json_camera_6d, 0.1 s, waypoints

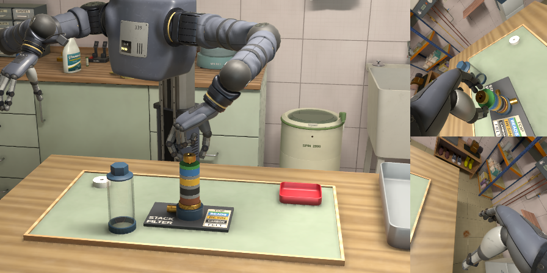R -509 -97 1664, 0 95 33, -58 26 -77, 96, tips 15 -12 123, 21 106 124, 4 106 125, -13 107 122, -28 104 102. L -35 41 1441, 0 94 33, 100 -2 4, 38, tips 15 -20 124, 24 -73 125, 6 -73 125, -10 -40 66, -21 -40 59. Base. Camera 693, 0 -95 -33
{"right": {"position": [-0.509, -0.097, 1.664], "rotation": [0.814, 0.192, -0.548, -0.581, 0.264, -0.770], "gripper": 0.096, "thumb": [0.015, -0.012, 0.123], "index": [0.021, 0.106, 0.124], "middle": [0.004, 0.106, 0.125], "ring": [-0.013, 0.107, 0.122], "little": [-0.028, 0.104, 0.102]}, "left": {"position": [-0.035, 0.041, 1.441], "rotation": [-0.047, -0.330, 0.943, 0.999, -0.019, 0.044], "gripper": 0.038, "thumb": [0.015, -0.020, 0.124], "index": [0.024, -0.073, 0.125], "middle": [0.006, -0.073, 0.125], "ring": [-0.010, -0.040, 0.066], "little": [-0.021, -0.040, 0.059]}, "base": [0.000, 0.000, 0.000]}

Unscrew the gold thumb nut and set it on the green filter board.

{"right": {"position": [-0.510, -0.096, 1.664], "rotation": [0.814, 0.191, -0.548, -0.581, 0.265, -0.770], "gripper": 0.096, "thumb": [0.015, -0.012, 0.123], "index": [0.021, 0.106, 0.124], "middle": [0.004, 0.106, 0.125], "ring": [-0.013, 0.107, 0.122], "little": [-0.028, 0.104, 0.102]}, "left": {"position": [-0.037, 0.042, 1.440], "rotation": [0.379, -0.305, 0.874, 0.925, 0.120, -0.360], "gripper": 0.038, "thumb": [0.014, -0.020, 0.124], "index": [0.024, -0.074, 0.125], "middle": [0.006, -0.073, 0.125], "ring": [-0.010, -0.041, 0.066], "little": [-0.021, -0.040, 0.059]}, "base": [0.001, 0.000, -0.001]}
